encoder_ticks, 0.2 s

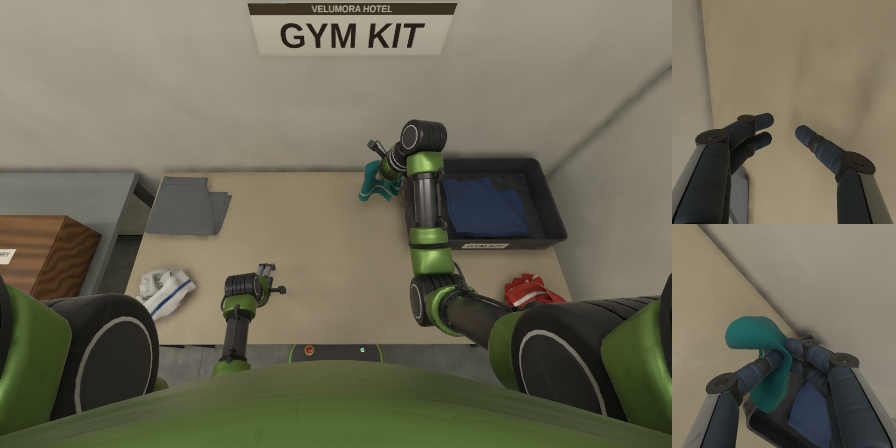R joints -4 14 103 23 -110 42, 626 -149 342, 62 0 -79, 63 -59 50, 0, tips 0 -8 144, 12 9 146, -12 8 145. L joints 6 -25 96 3 -70 -11, 368 227 72, 67 -7 -74, -74 1 -67, 24, tips 0 21 145, 12 -20 146, -12 -20 146. Torso joints 844. Base. Head 0 64. Camera 95 0 1028, 44 0 -90, 0 -100 0
2003,2212,3217,2312,799,2524,0,0,-8,144,12,9,146,-12,8,145,2122,1767,3143,2086,1253,1928,24,0,21,145,12,-20,146,-12,-20,146,844,0,0,2048,2047,2776

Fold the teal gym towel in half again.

2047,2235,3187,2268,790,2386,0,0,20,126,12,-13,134,-12,-15,133,2122,1767,3143,2086,1253,1928,24,0,22,145,12,-20,147,-12,-21,146,844,0,0,2048,2047,2776
